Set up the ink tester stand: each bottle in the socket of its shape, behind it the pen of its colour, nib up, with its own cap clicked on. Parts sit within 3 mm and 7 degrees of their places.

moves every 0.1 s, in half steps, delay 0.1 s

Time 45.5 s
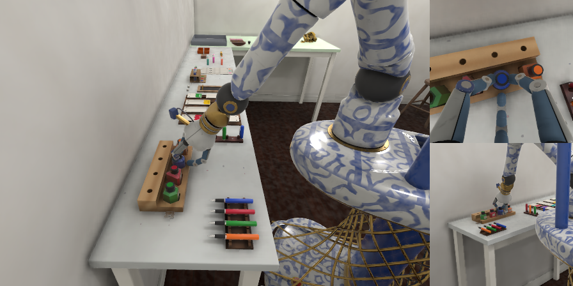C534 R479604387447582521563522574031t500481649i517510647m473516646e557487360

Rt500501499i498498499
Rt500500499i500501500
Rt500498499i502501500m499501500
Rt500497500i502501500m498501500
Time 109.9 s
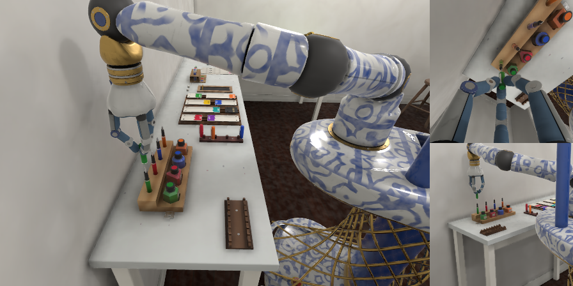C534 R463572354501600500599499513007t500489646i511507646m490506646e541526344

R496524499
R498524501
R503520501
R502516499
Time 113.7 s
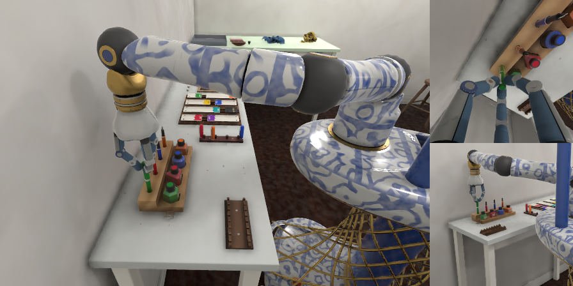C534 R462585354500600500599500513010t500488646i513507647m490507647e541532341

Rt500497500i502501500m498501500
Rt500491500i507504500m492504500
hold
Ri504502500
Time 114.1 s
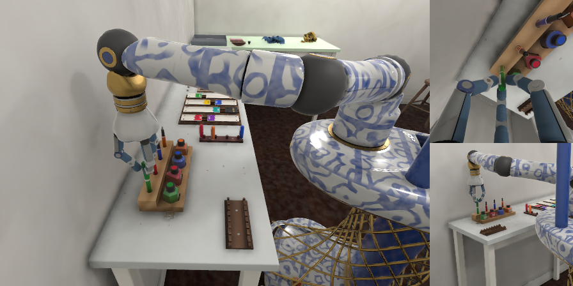C534 R462586354501600500599499513016t500484646i515509646m487508646e541533341

Rt500498500i501500500
hold
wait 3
R501490502
R501474502
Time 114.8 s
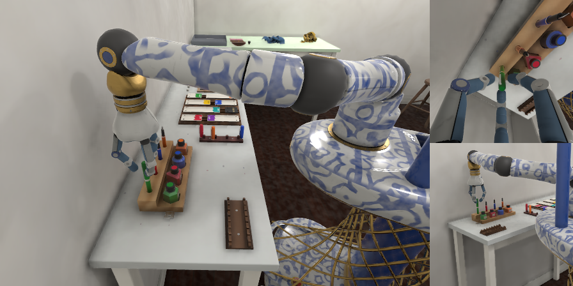C534 R462586354501600500599499513028t500478646i519510646m481511646e541533341

R511462515502498499500
R530458537502492499500
R552466557500488500500e527482473
R567484571500484500500
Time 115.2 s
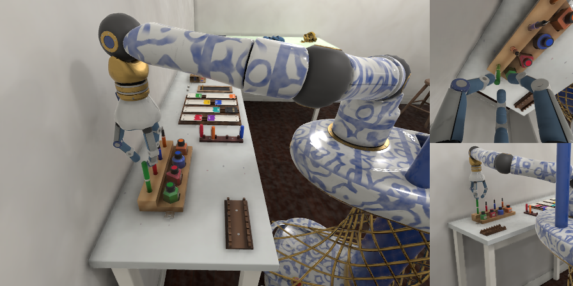C534 R465579358501600500599499515028t500478646i519510646m481511646e543528340

R570498576502482499500
R571504580502480499500e521490481
R572508582501480497500e517494486
R575510583501480497500e513494489
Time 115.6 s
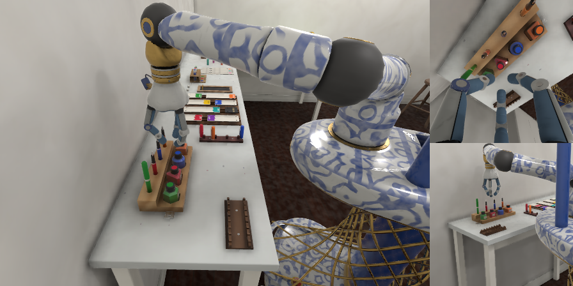C534 R478577373499600499596501527028t500478646i519510646m481511646e549526335

R572508582501482497500e507492496
R571506580502482499500e503490501
R574508582502480499500e500486506
R574508582501480497500e495486510
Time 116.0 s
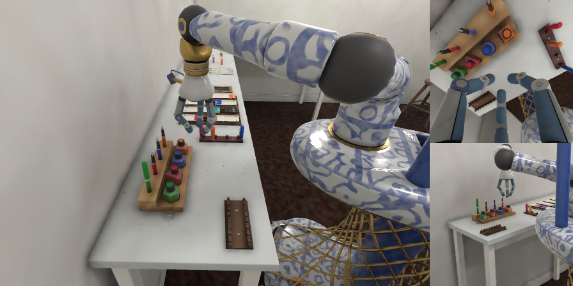C534 R493579389499600499592501540028t500478646i519510646m481511646e551524334

R574508582501482497500e488486516
R571508580501482497500e484486522
R574508582501480497500e480484529
R572510582502480499500e477482534
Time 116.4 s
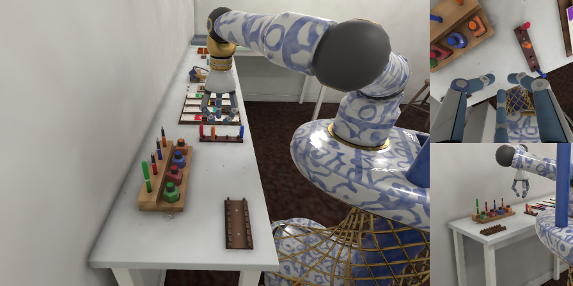C534 R508581406499600498585502552028t500478646i519510646m481511646e549520337

R571516580502482499500e473484542
R570526576501482497500e469488548
R557540562501482497500e470500543
R539554542500486500500e472512532
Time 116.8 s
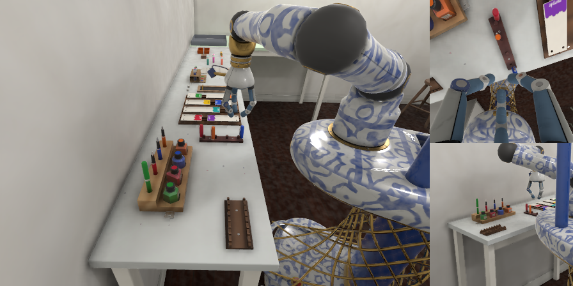C534 R522585422499600498578502563028t500478646i519510646m481511646e543516345

R522556522502490499500
R509542508
R503526501
R500510500500500500500
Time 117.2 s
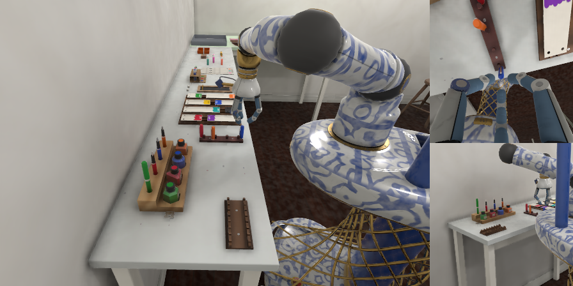C534 R527595428499600499572502569028t500478646i519510646m481511646e539519350

hold
hold
R499516498
R499532498
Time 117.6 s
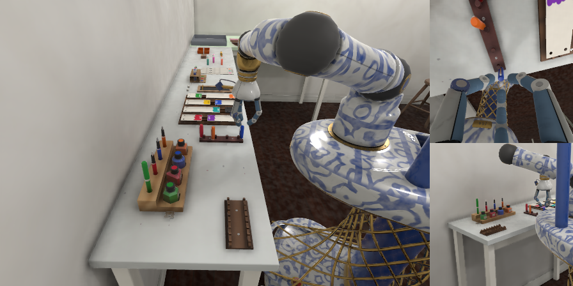C534 R527597428499600499572502569028t500478646i519510646m481511646e539520350

R500532500
R500522500
R502512499
hold
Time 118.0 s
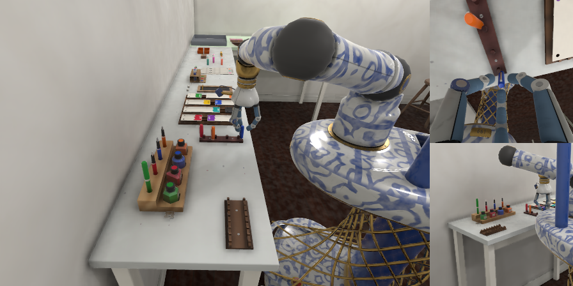C534 R527602428499600499572502569028t500478646i519510646m481511646e537522351

hold
hold
R500500500t500504500i496498500m504498500
hold
Rt500504500m504498500
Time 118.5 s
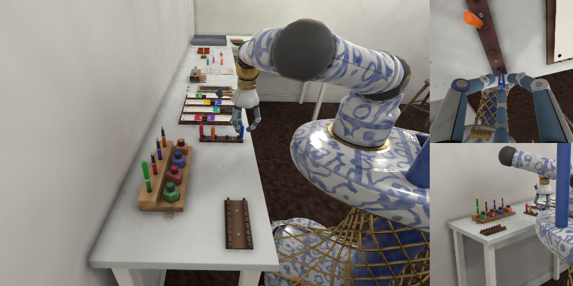C534 R527603428499600499572502569024t500480646i518510646m482510646e537522351

Rt500504500i496498500m504498500
Rt500504500i496498500m504498500
Rt500504500m504498500
Rt500504500i496498500m504497500
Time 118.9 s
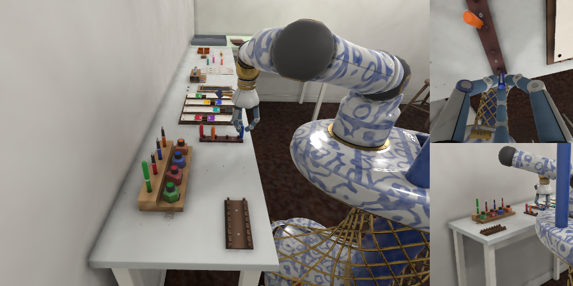C534 R527603428499600499572502569014t500485646i513507646m487508646e537522351

Rt500504500i496498500m504497500
Rt500499500i498499500m502499500
Rt500505497i493496496m507496496
Rt500510494i487492491m514492491
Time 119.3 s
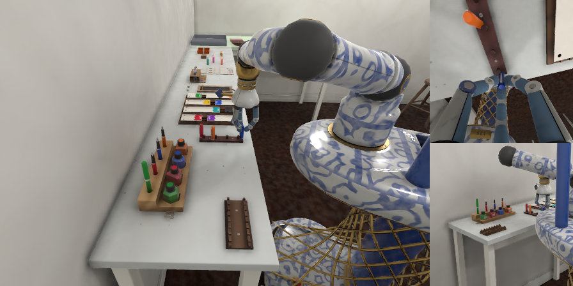C534 R527603428499600499572502569011t500486647i512507647m489506647e537522351

Rt500515492i482490487m518490487
Ri483490489
Rm517491489
hold
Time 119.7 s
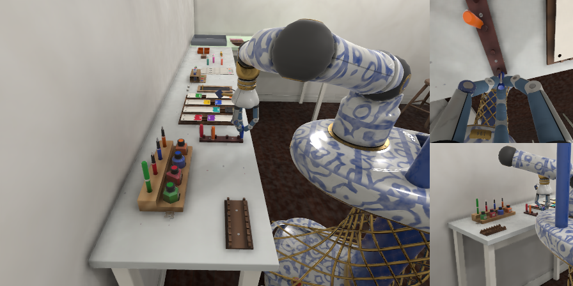C534 R527603428499600499572502569007t500488646i510505645m490505646e537522351

hold
R500482500e502498499
R498460501e507488496
R492436496500506500500e515474493
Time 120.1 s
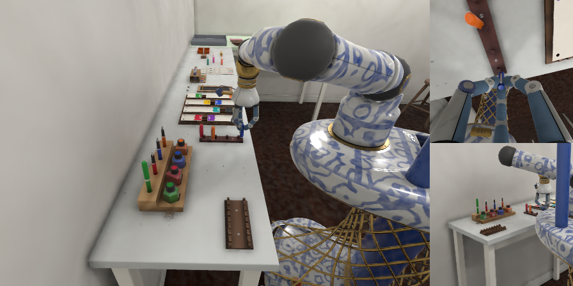C534 R527601428499600499572502569007t500488646i510505646m490506646e538522351

R482420489500512500500e521468487
R459418477500518500500e523476480
R438430463500522500500e520490477
R420446452500524500500e516504476
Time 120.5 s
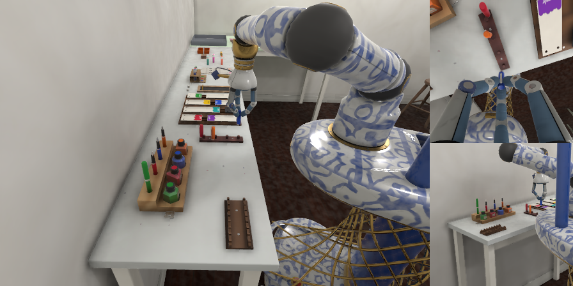C534 R522585425499600499579501562007t500488646i510505646m490506646e541517348

R411464444500524500500e510510480
R409476443500526500500e504516486
R409480443500524500500e500516492
R406480442498524501500e494514500
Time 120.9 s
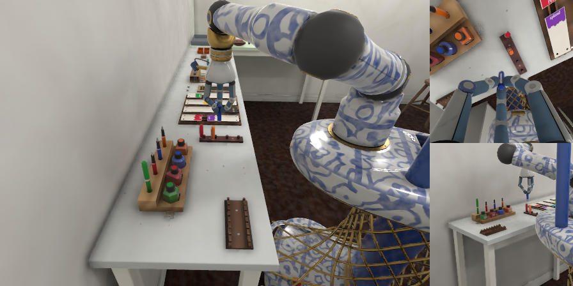C534 R504577413500600500588500547007t500488646i510505646m490506646e544518343

R406480442499524503500e490510507
R406480442499524503500e487508512
R405482440499524503500e483510518
R404482440499524503500e479508526
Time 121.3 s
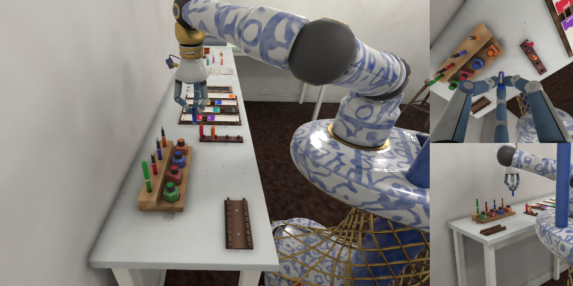C534 R485573401501600500595499531007t500488646i510505646m490506646e542521344

R409484443499524503500e475506533
R416488447497522503500e472506538
R429496455497518503500
R453510471
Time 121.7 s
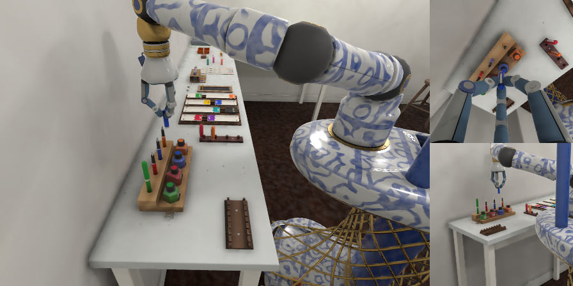C534 R468570390501600500599499516007t500488645i510505646m490506646e537523351

R477518486
R492516496
R497506499
hold
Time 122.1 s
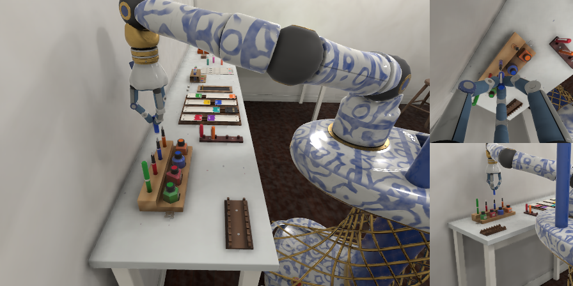C534 R463572387501600500599499513007t500488645i510505646m490506646e535525354

hold
R502508499501500502500
R501516497501500504500
R501522497
R500524500
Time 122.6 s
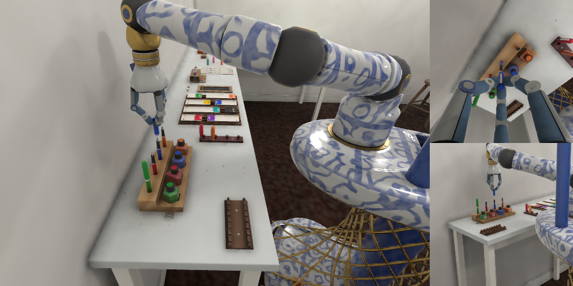C534 R463574387499600500599501513007t500488645i510505646m490506646e535525352

R501522502
R500518500
R502514499
R500514500
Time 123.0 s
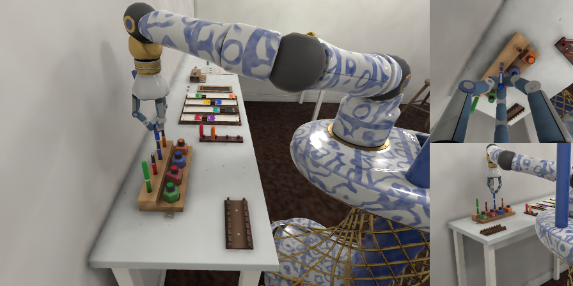C534 R463578387499600500599501513007t500488645i510505646m490506646e536527351

R500520500e497516497
R501524502
R501518502
R500510500
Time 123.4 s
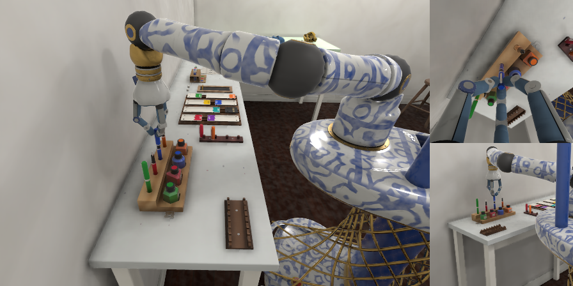C534 R463582387499600500599501513007t500488645i510505646m490506646e535530350

R500508500
R502510499i484490489m516490489
R503514501
R500516500
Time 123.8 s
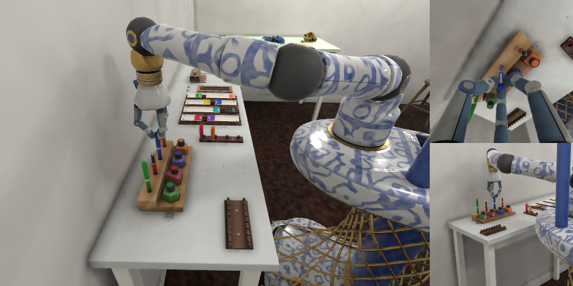C534 R463585387499600500599501513007t500488645i510505646m490505646e535531350

R498516501
R498512501
R500504500
R500494500
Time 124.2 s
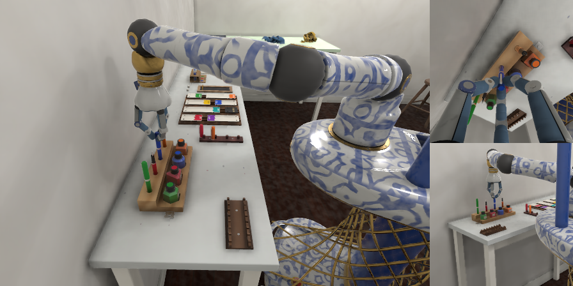C534 R463585387498600500599502513007t500488645i510505645m490505645e535531350

R500490500
R500488500
R500490500
hold
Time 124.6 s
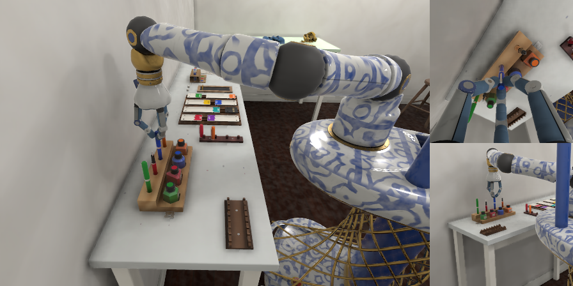C534 R463584387499600500599501513007t500488645i510505645m490505645e536530350

hold
hold
R500508500
R501516502
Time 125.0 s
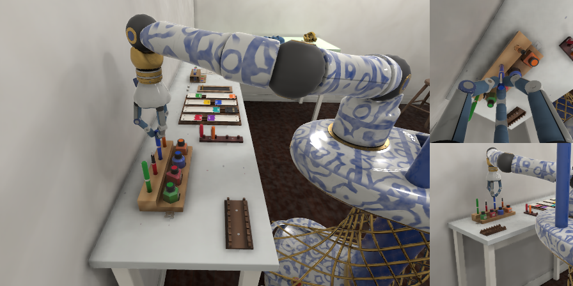C534 R463583387499600500599501513007t500488645i510505645m490505645e536529350

R501514502
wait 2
Rt500510495i488492493m512493493
Rt500504498i496497498m504497498
Rt500499500i501500500m499500500
Rt500499500i501501500m499501500
Rt500498500i501501500m499501500
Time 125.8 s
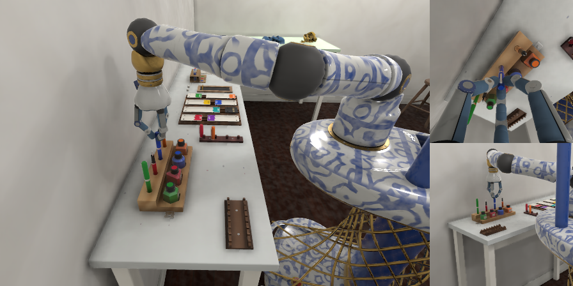C534 R463585387499600500599501513009t500487646i511506646m489506646e536530350

Rt500498500i502501500m498501500
Rt500494500i505503500m494503500
Rt500493500i506504500m493504500
Rt500495501i505503501m495503501
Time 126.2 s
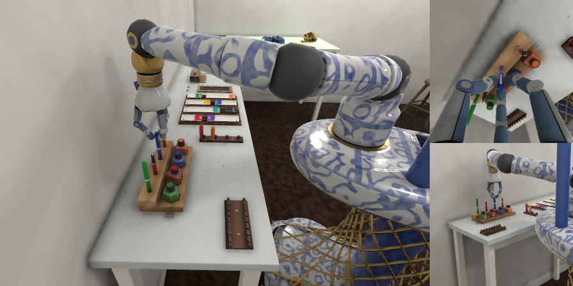C534 R463586387499600500599501513015t500484646i513507646m487507646e536530350

Ri503502501m497502501
hold
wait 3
R500496500
R500482500e502500499
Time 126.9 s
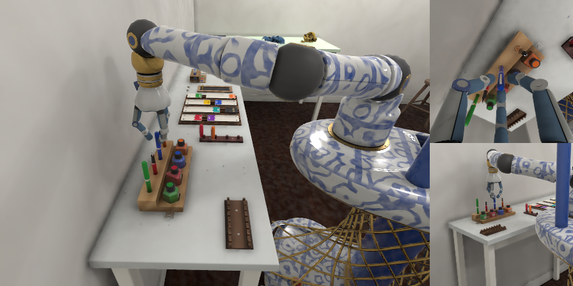C534 R463586387499600500599501513026t500479647i518510646m482510646e536530350

R506468505
R524462524502492499500
R546464546502482499500
R565480566499474498500e512482490
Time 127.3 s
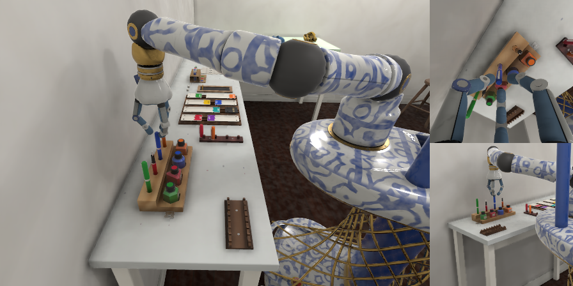C534 R465580388499600500599501515026t500479647i518510646m482510646e536528350

R573498573499468498500e508486493
R577510577501466497500e505492496
R577514577501466497500e501494502
R577514578501468497500e497490509
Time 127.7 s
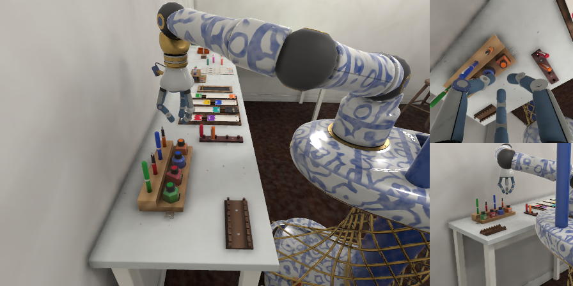C534 R479579403498600499593502535026t500479647i518510646m482510646e538525348

R577518578501468497500e494490514
R576528575501468497500e490496520
R570538568501468497500e486504521
R550550551501472497500e485512519
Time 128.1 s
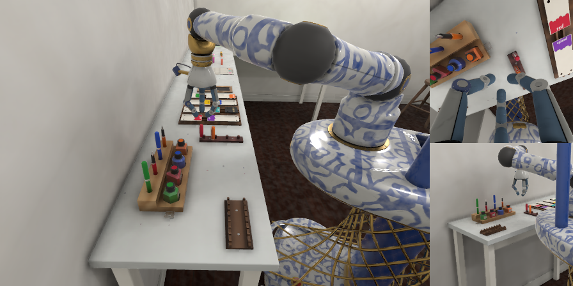C534 R494583419499600499583502556026t500479647i518510646m482510646e537523350

R530558530501478497500e487518512
R514552512499488498500e491520505
R506538505e494520500
R501518502500498500500
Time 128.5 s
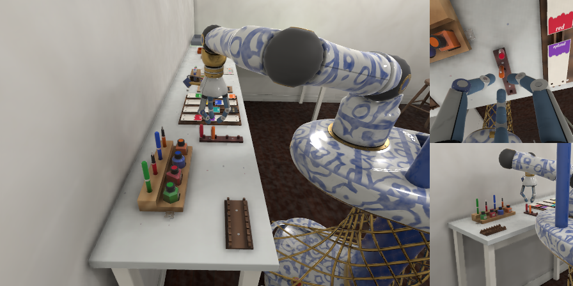C534 R501594426500600498573501569026t500479647i518510646m482510646e535526353

R500506500
hold
hold
R499514498
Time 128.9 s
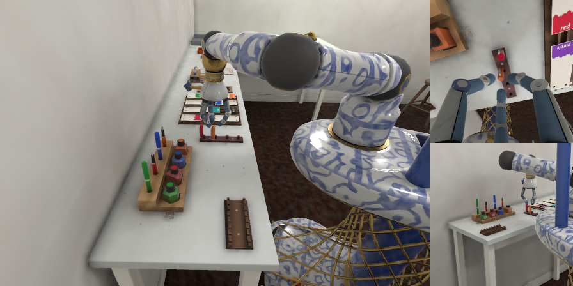C534 R502596426500600498572501569026t500479647i518510646m482510646e534527353

R499530496502502499500
R499532498
R501524497
R502512499
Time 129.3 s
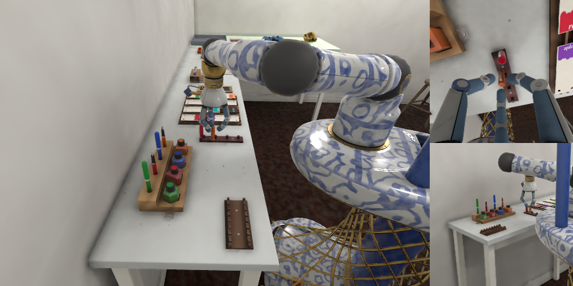C534 R501602426500600499573501569026t500479647i518510646m482510646e534529353

R500504500
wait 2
Rt500503500i498499500m502499500
Rt500505500i496498500m504498500
Rt500505500
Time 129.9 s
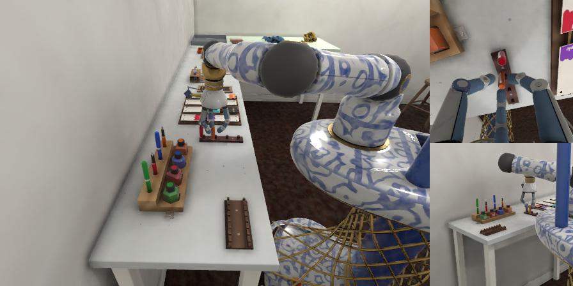C534 R501603426500600499573501569025t500479647i518510646m482510646e534530353

Rt500505500i496498500m504498500
Rt500505500i496498500m504498500
Rt500505500i496498500m504498500
Rt500505500i496498500m504498500
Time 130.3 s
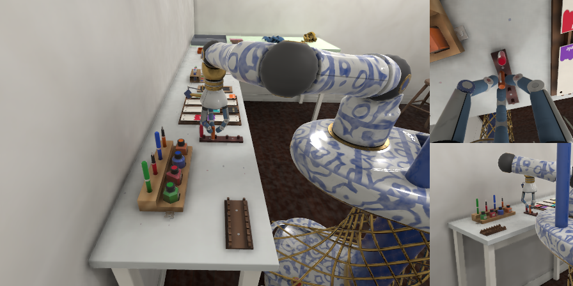C534 R501603426500600499573501569014t500486647i514508647m486508647e534530353

Rt500501500i499500500m504497500
Rt500503498i496498498m504498498
Rt500509495i489493493m510494493
Rt500512493i485491491m513493491
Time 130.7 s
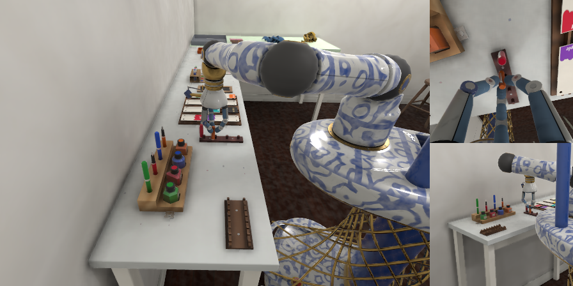C534 R501603426500600499573501569010t500488647i512507647m489506647e534530353

Rt500511494
Rt500510495m512494493
hold
hold
R500484500
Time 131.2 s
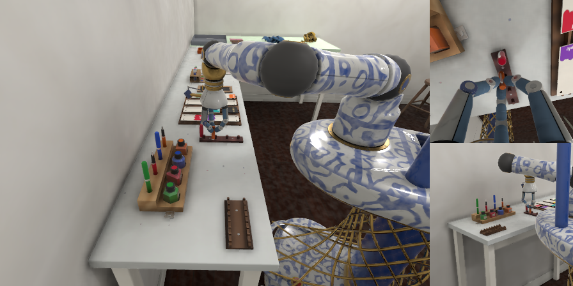C534 R501603426500600499573501569008t500489646i511507646m490506646e534530353

R500466500e504488499
R497444499500506500500e506476500
R488428495500516500500e508470500
R472420484500524500500e508472500
